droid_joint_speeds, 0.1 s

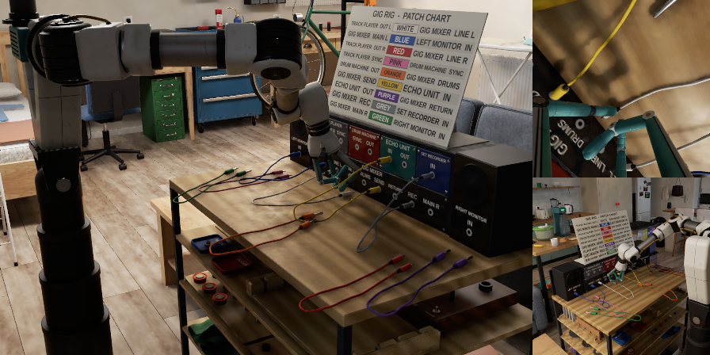R joints 94 33 -122 95 69 -51 -42, 692 -148 0, 32 2 -95, -42 90 -12, 35, tips 0 -15 167, -37 -21 123, -12 7 167. Torso joints 410. Base. Camera -212 -1421 569, 45 84 -31, 88 -48 -2

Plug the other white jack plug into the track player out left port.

[-0.06, -0.05, 0.00, -0.10, -0.01, 0.04, -0.02, 0.80, 0.000, 0.000, 0.000, 0.000, 0.000, 0.000, 0.000, 0.000, 0.000, 0.001, 0.000, 0.000, 0.00]
